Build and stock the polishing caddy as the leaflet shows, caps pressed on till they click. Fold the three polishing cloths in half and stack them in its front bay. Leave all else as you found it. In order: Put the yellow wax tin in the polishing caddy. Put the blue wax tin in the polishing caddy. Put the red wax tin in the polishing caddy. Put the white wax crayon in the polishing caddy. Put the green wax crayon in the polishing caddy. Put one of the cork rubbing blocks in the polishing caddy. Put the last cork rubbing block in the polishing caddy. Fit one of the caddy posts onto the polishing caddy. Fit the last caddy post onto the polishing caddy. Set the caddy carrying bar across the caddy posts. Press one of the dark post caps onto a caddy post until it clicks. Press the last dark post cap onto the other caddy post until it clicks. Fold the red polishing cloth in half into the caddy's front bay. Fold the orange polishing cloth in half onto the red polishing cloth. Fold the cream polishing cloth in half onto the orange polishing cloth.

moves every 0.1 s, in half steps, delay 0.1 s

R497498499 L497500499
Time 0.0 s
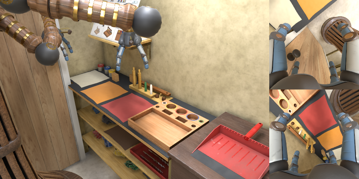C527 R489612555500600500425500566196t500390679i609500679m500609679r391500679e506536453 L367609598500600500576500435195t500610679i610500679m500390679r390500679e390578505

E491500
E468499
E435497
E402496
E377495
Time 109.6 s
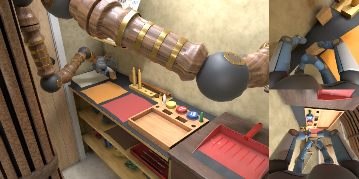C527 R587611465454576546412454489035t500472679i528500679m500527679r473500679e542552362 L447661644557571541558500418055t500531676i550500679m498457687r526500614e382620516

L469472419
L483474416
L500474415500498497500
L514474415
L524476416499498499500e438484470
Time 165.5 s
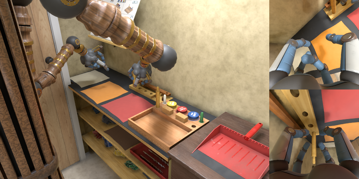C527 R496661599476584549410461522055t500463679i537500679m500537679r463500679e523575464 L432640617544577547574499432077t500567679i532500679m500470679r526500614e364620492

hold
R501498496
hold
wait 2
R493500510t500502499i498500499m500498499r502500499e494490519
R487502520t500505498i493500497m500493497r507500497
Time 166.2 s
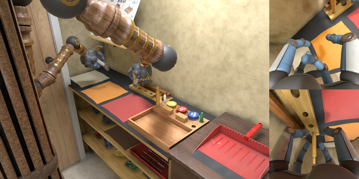C527 R497661599476584549410461522055t500463679i537500679m500537679r463500679e523575463 L432640617544577547574499432077t500567679i532500679m500470679r526500614e364620492

R484502526t500501500i498500500m500498500r502500500
R484504526t500504499i494500498m500494498r506500498
R485502525t500507497i490500496m500490496r510500496
R485502525t500499501i502500501m500502501r498500501
R484502526
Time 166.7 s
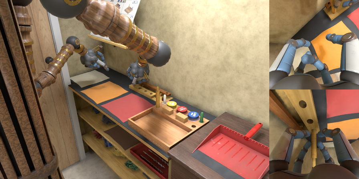C527 R493663607475584548410461522039t500470676i528500675m500528675r472500675e518573472 L432640617544577547574499432077t500567679i532500679m500470679r526500614e364619492

R485502525
R491502513
R499498501
hold
hold
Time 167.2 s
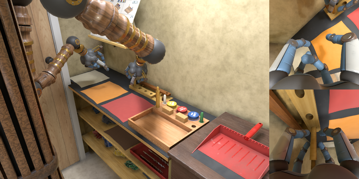C527 R490664611476584549410461522051t500465679i535500678m500535678r465500678e514572478 L432640617544577547574499432077t500567679i532500679m500470679r526500614e364619492

hold
Rt500504500i498500501m500498501r502500501
Rt500505500i496500501m500496501r504500501
Rt500505500i495500500m500495500
Rt500505500i494500500m500494500r506500500
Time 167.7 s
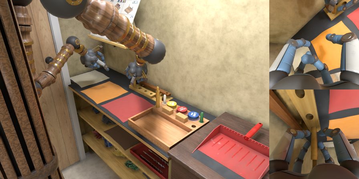C527 R490663611476584549410461522045t500469679i533500679m500533679r467500679e514572477 L432640617544577547574499432077t500567679i532500679m500470679r526500614e364619492

Rt500505500i494500500m500494500r506500500
Rt500505500i494500500m500494500r506500500
Rt500505500i494500500m500494500r506500500
Rt500505500i494500500m500494500r507500500
Rt500505500i494500500m500494500r507500500
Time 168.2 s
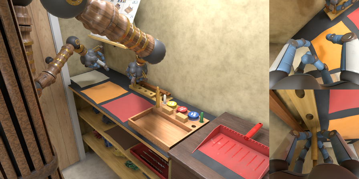C527 R490663611476584549410461522029t500476679i525500679m500525679r475500680e514572477 L432640617544577547574499432077t500567679i532500679m500470679r526500614e364619492

Rt500505500i494500499m500494499r507500499
Ri493500499m500493499r507500499
Rt500504498i494500497m500494497r506500497
Rt500509494i486500492m500486492r514500492
Rt500515491i479500487m500478487r522500487
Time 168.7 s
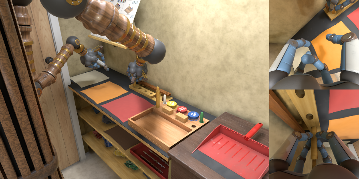C527 R490663611476584549410461522021t500480680i520500680m500520680r480500680e514572477 L432640617544577547574499432077t500567679i532500679m500470679r526500614e364619492

Rt500516491i477500486m500478486r523500486
Rt500515492m500478487
Rr521501487
Ri478499487m500479488
hold
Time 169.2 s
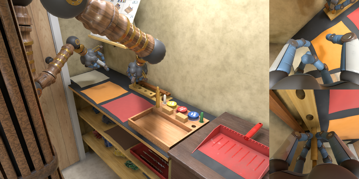C527 R490664611476584548410462522019t500481678i520500679m500519678r482499678e514572477 L432640617544577547574499432077t500567679i532500679m500470679r526500614e364619492

hold
hold
hold
R500490497
R500480497
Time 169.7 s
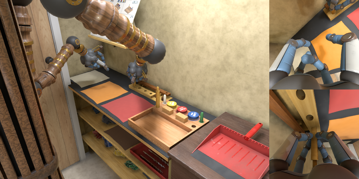C527 R490663611476584549410461522019t500481678i520500679m500519678r482500678e514572477 L432640617544577547574499432077t500567679i532500679m500470679r526500614e364619492

R500476497
R500478497
R500478497
R500478494t500514492i478499487m499480488r519501489e510488501
R502482483
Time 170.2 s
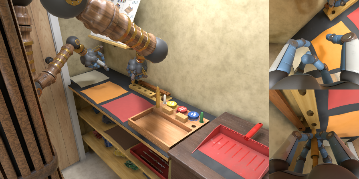C527 R490658611476584549410461522016t500482678i519500678m500517678r483500678e516571477 L432640617544577547574499432077t500567679i532500679m500470679r526500614e364619492

R503484470
R505482453
R505480439m501481489r518499490
R501480422
R498482411e541516421
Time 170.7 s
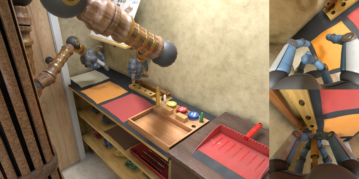C527 R492653600476584549410462522016t500482678i519499678m500517678r483500678e524572467 L432640617544577547574499432077t500567679i532500679m500470679r526500614e364619492

R494484407499502501500e537518417
R489486406499506501500e528522414
R485488404499506501500
R485488404500506500500
R487490406500508500500
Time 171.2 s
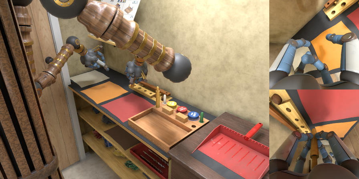C527 R490649575478584551411461526016t500482678i518499678m500517678r483500678e533578442 L432640617544576547574499432077t500567679i532500679m500470679r526500614e364620492

R491490407499510501500
R498492405497510503500
R506492405497508500500i478501487m499482490r518499490e507506413
R514492406497510500500e505500415
R519494409494512500500
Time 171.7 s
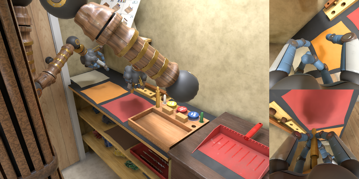C527 R489646550483583552414461534016t500482678i519500678m500517678r483500678e533584416 L432640617544576547574499432077t500567679i532500679m500470679r526500614e364620492

R522494409494512500500
R526494410494512500500
R531494411494514500500
R535496412494514500500
R538498415494510500500
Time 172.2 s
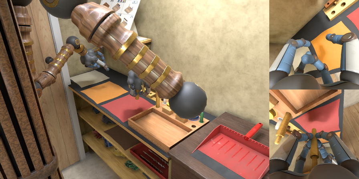C527 R497644525490585551420462546016t500482678i519500678m500517678r483500678e532583392 L432640617544576547574499432077t500567679i532500679m500470679r526500614e364620492

R544498418496508499500
R551498422
R558500426497502500500
R563500430497500500500
R564500434t501514491m501482489r518498490e505448436
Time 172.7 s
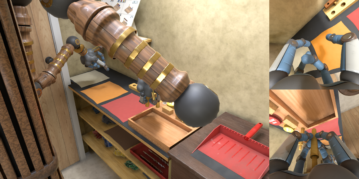C527 R511644504493586550422464551016t500482678i519500678m500517678r483500678e532573369 L432640617544576547574499432077t500567679i532500679m500470679r526500614e364620492

R567500437
R568500438
R569498441
R572498444
R574498446
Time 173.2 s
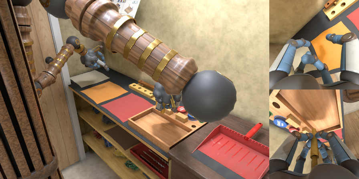C527 R530644487493587550422464551016t500482678i519500678m500517678r483500678e533558353 L432640617544576547574499432077t500567679i532500679m500470679r526500614e364620492

R577500452
R581502463
R584504477
R577508490
R566512496
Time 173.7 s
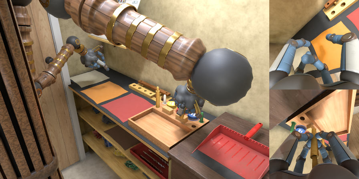C527 R553645477493587550422464551016t500482678i519500678m500517678r483500678e536545348 L432640617544576547574500432077t500567679i532500679m500470679r526500614e364620492

R548518498
R534520499
R520518499
R510514501
hold
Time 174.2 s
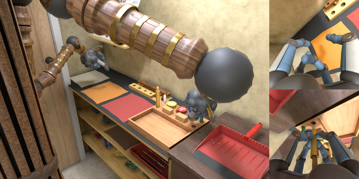C527 R564651476492586550422464551016t500482678i519500678m500517678r483500678e539546351 L432640617544577547574500432077t500567679i532500679m500470679r526500614e364620492

hold
hold
hold
Rt501515492i477500486m501483490r517498491
R496498502
hold
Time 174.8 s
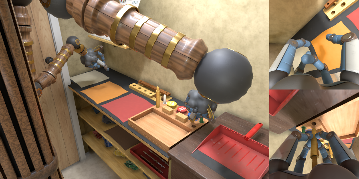C527 R564651477493587550422464551016t500482678i519500678m500517678r483500678e539547352 L432640617544577547574499432077t500567679i532500679m500470679r526500614e364620492

hold
hold
R497498500497500500500 L497500500
R497496500494500497500
R497494503491500497500t501515491
R497494503489500498500
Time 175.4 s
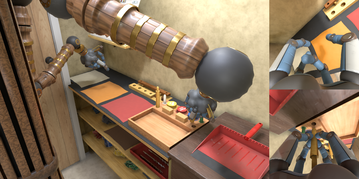C527 R564651477493588548422466552016t500482678i518500678m500517678r483500678e540546353 L432640617544576547574500432077t500567679i532500679m500470679r526500614e364620492

R496496504486500498500
R496496504484500499500
R496496504483500498500
R497496503483500498500
R496496504483500498500
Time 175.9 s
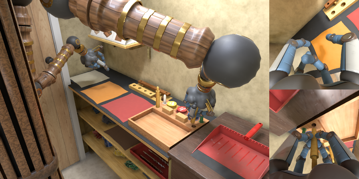C527 R564651477495593536421474556016t500482678i518500678m500517678r483500678e546541360 L432640617544577547574500432077t500567679i532500679m500470679r526500614e364620492

R497498503481500496500
R497500503481500496500
R497500503483500498500
R497500503486500498500
R497500503489500498500
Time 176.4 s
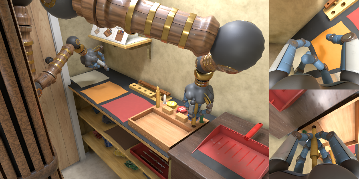C527 R564651477497598520421485560016t500482678i518500678m500517678r483500678e552537370 L432640617544577547574500432077t500567679i532500679m500470679r526500614e364620492

R499500501489498498500t501515491m502483491
R499500501490500499500t501515491i477500485
R496500502493500499500t501515491
R496500502t501515491
Rt501515491
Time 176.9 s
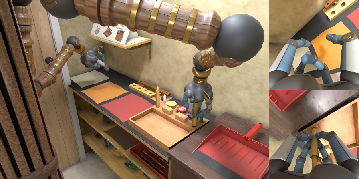C527 R564652478498599511421492561016t500482678i518500678m500518678r483500678e555535377 L432640617544577547574500432077t500567679i532500679m500470679r526500614e364620492

Rt501515491r517498491
Rt501515491
Rt501515491
Rt501515491
R497500500t501515491
Rt501515491
R499500499501500501500t501515491
R499502499t501515491
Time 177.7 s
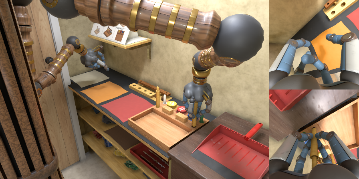C527 R564652478498599511421492560016t500482678i518500678m500518678r483500678e555535378 L432640617544577547574499432077t500567679i532500679m500470679r526500614e364620492

R497502500503500500500t501515491
R497502500t501515491
R497502500t501515491
R497506500t501515491
R499508501t501515491
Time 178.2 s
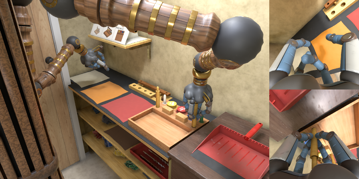C527 R564654478498599512421491560016t500482678i518500678m500518678r483500678e554537377 L432640617544576547574499432077t500567679i532500679m500470679r526500614e364620492

R499506501t501515491r516498491
R497506500t501515491
R497506500t501516491
R497506500t501516491
R497508500t501516491
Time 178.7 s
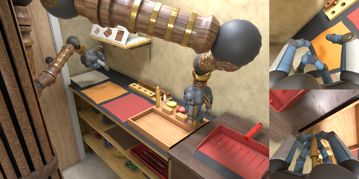C527 R564656478498599512421491560016t500482678i518500678m500518678r483500678e554538377 L432640617544577547574499432077t500567679i532500679m500470679r526500614e364620492

R497508500t501515490
R497506500t501515490
R497506500t501515490
R497506500t501515491i477499486m502483490
R497506500t501515491
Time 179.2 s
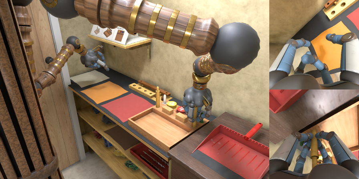C527 R564659478498599512421491560016t500482677i518500678m500518678r483500678e553540378 L432640617544577547574499432077t500567679i532500679m500470679r526500614e364620492

R499508499t501515491
R499508499t501515491
R497506500t501515491
R496506499t501515491
R496506499t501515491
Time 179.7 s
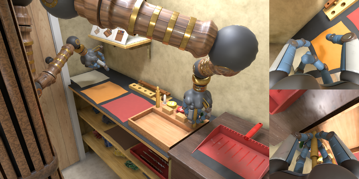C527 R564661478498599512421491560016t500482677i518500678m500518678r483500678e553542378 L432640617544577547574499432077t500567679i532500679m500470679r526500614e364620492

R497504500t501515491
R497498500t501515491
Rt501515491
Rt501515491
Rt501515491
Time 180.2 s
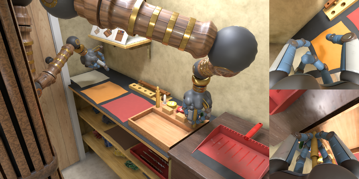C527 R564661478498599512421491560016t500482677i518500678m500518678r483500678e553542378 L432640617544577547574499432077t500567679i532500679m500470679r526500614e364620492

Rt501515491
Rt501515491
Rt501508496i488500494m501491496r508499496
Rt500501500i499500500m500499500r501500500
Rt500499500i501500500m500501500r499500500
Rt500499500i501500500m500501500r499500500
Rt500498499i502500499m500502499r498500499
Rt500498499i502500499m500503499r498500499
Rt500497499i503500499r497500499
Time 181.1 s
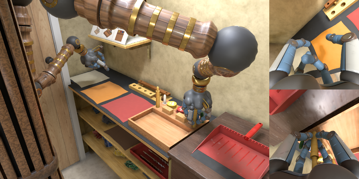C527 R564661478498599512421491560021t500479678i521500678m500520678r480500678e553542378 L432640617544577547574499432077t500567679i532500679m500470679r526500614e364620492

Rt500499500i502500500
Rt500499501i502500501m500503501r497500501
Rt500499501r497500501
Ri501500501
hold
Rt500499500
R497490500
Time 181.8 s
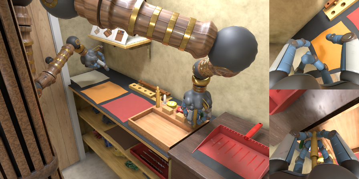C527 R564662478498599512421491560028t500476678i524500679m500524679r476500679e553542378 L432640617544577547574499432077t500567679i532500679m500470679r526500614e364620492

R497476500
R497458500t500499501
R499442499
R499426501
R497412500e510446490
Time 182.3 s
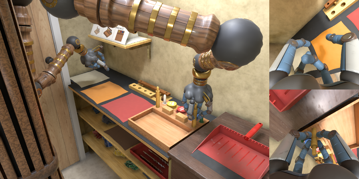C527 R564651478498599512421491560030t500475679i524500679m500524679r476500679e554537376 L432640617544576547574499432077t500567679i532500679m500470679r526500614e364620492

R497404500e510440490
R497402500e508440491
R488416522501506501500e509458505
R474442555503514500500e514482535
R461468581503520500500e519502562
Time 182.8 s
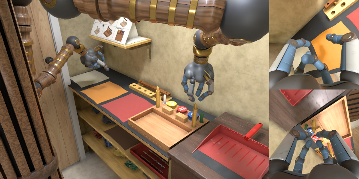C527 R563627481499599513423491563030t500475679i524500679m500524679r476500679e556522373 L432640617544576547574500432077t500567679i532500679m500470679r526500614e364620492

R458484589503524500500
R455494589504526498500
R455500587506526497500
R454502585506526497500e509526582
R455504587506526497500
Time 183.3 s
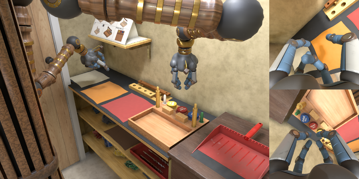C527 R552625505503599516440489579030t500475679i524500679m500524679r476500679e560527391 L432640617544577547574500432077t500567679i532500679m500470679r526500614e364620492

R455504587506524497500
R455508587504524498500
R455508587506526497500e492532591
R455510587506526497500e488530590
R456512585506526497500e482530593
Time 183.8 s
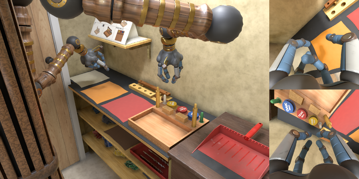C527 R540627529510598519460487591030t500475679i524500679m500524679r476500679e560535415 L432640617544577547574500432077t500567679i532500679m500470679r526500614e364620492

R459514585506526497500e478530591
R462522585506526497500e472534589
R463532581506526497500e465540588
R465542576508528497500e461542581
R469552572508528497500e456544577
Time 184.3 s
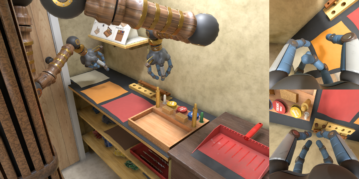C527 R530634553516597519484484597030t500475679i524500679m500524679r476500679e553544440 L432640617544577547574499432077t500567679i532500679m500470679r526500614e364620492

R471560569506524497500e450544577
R474562566506522497500e447542571
R477564566506518497500e444538569
R480564566504512498500e442536569
R484560561504508498500e441530563
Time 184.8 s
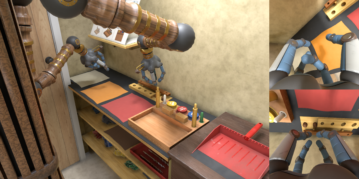C527 R523651572522596518505480598030t500475679i524500679m500524679r476500679e539555461 L432640617544577547574499432077t500567679i532500679m500470679r526500614e364619492

R489552556e445522556
R496542545e454516547
R500534535
R502524527
R503516517
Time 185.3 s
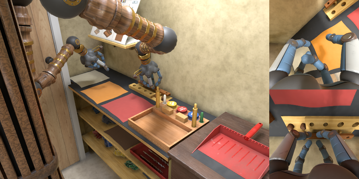C527 R521664586523596518508479598030t500475679i524500679m500524679r476500679e525560476 L432640617544577547574499432077t500567679i532500679m500470679r526500614e364620492

R503508508
hold
hold
R500498497
hold
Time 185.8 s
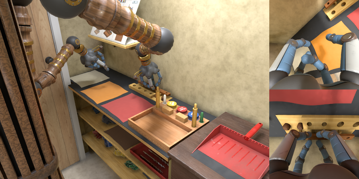C527 R521666588523595519507479597030t500475679i524500679m500524679r476500679e522561478 L432640617544577547574499432077t500567679i532500679m500470679r526500614e364620492

hold
hold
R501498496
hold
R501498496
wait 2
Rt500505501i496500500m500504500r496500500
hold
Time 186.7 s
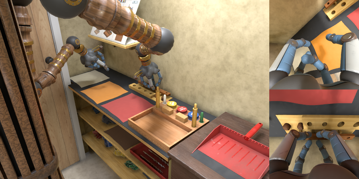C527 R522666588523595519507479597030t500475679i524500679m500524679r476500679e522562478 L432640617544577547574499432077t500567679i532500679m500470679r526500614e364620492

Rt500506500i496500500m500504500r496500500
Rt500506500i496500500m500504500r496500500
Rt500506500i496500500m500504500r496500500
Rt500506499i496500500m500504500r496500500
Ri496500500m500504500r496500500
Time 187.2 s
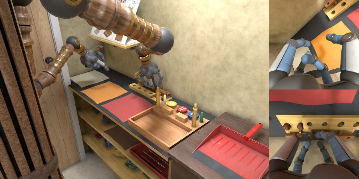C527 R522666588523595519507479597026t500484680i519500679m500530678r470500678e522562478 L432640617544577547574499432077t500567679i532500679m500470679r526500614e364620492

Ri496500500m500504500r496500500
Ri496500500m500504500r496500500
Rm500504499r496500499
Rm500504499r496500499
Rm500504499r496500499
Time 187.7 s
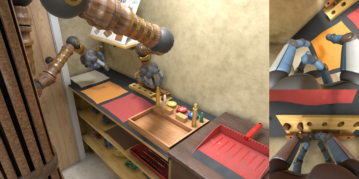C527 R522666588523595519507479597028t500487679i514500680m500535678r465500678e522561478 L432640617544577547574499432077t500567679i532500679m500470679r526500614e364620492

Ri499500499m500505500r494500500
Rm500506501r494500501
Rm500507501r493500501
Rm500507501r493500501
Rm500506501r493500501
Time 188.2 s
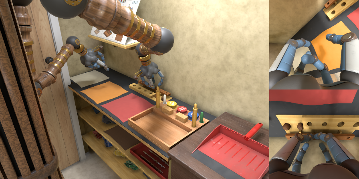C527 R522666588523595519507479597035t500487679i513500679m500542678r457500678e522561478 L432640617544577547574499432077t500567679i532500679m500470679r526500614e364620492

Ri499500500m500506501r493500501
Rm500506500r493500500
Rm500506500r494500500
Rm500506500r494500500
Rm500507500r493500500
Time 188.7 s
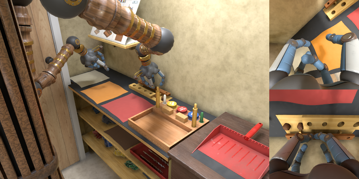C527 R522666588523595519507479597044t500487679i513500680m500551679r447500679e522561478 L432640617544577547574499432077t500567679i532500679m500470679r526500614e364620492

Rm500507500r493500500
Rm500507500r494500500
Rm500505500
hold
R501500499
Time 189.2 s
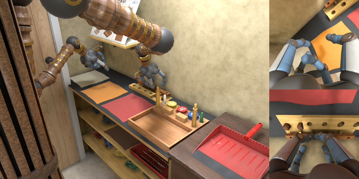C527 R522666588523595519507479597054t500487679i513500680m500561679r439500679e522561478 L432640617544577547574499432077t500567679i532500679m500470679r526500614e364620492

R503502500
R503504500501500499500
R503506500503500497500
R503508500
R501508499501502499500
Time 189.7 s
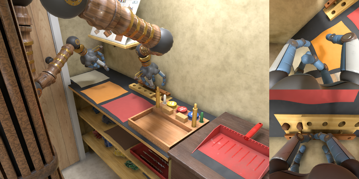C527 R523668589524595520507478597055t500487679i513500680m500562679r438500679e521562479 L432640617544577547574499432077t500567679i532500679m500470679r526500614e364620492

R501508499
R500510497
R500510497m500501500
R500510497m500502500
R500508497
